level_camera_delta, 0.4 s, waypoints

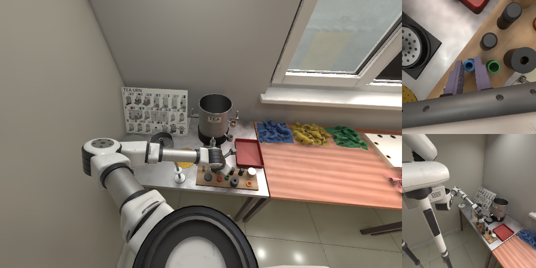R 114 682 370, 28 91 29, 71 0 -70, 19. Base. Camera 743, 0 74 67, 100 0 0

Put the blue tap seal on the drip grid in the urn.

R477404586498449500494 B500500500
